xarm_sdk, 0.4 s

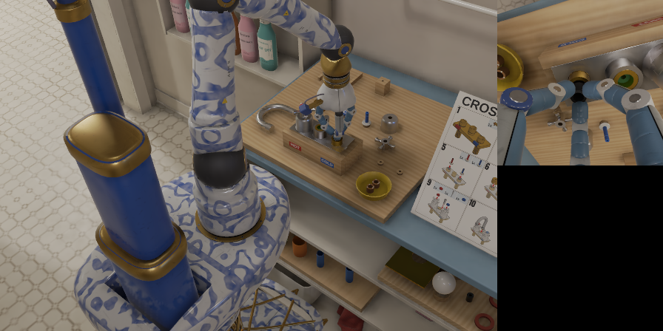R 387 -61 862, 0 0 -100, 72 69 0, 12, tips 0 -15 146, 11 6 146, -13 7 146. Base. Camera -485 -652 1799, 49 52 -70, 65 -76 -10
arm.set_servo_cartesian([386.7, -60.7, 861.6, -180.0, 0.3, 133.6])
arm.set_gripper_position(69)
arm.move_thumb(0.0, -14.7, 145.6)
arm.move_index(10.5, 5.5, 145.5)
arm.move_middle(-12.9, 7.3, 145.9)
base.move(0.0, 0.0, 0.0)

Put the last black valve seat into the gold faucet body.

arm.set_servo_cartesian([386.6, -61.4, 854.4, -180.1, 0.4, 149.5])
arm.set_gripper_position(0)
arm.move_thumb(0.0, -7.9, 142.8)
arm.move_index(-0.5, 1.5, 140.5)
arm.move_middle(-1.6, -0.1, 139.7)
base.move(0.1, 0.0, 0.0)
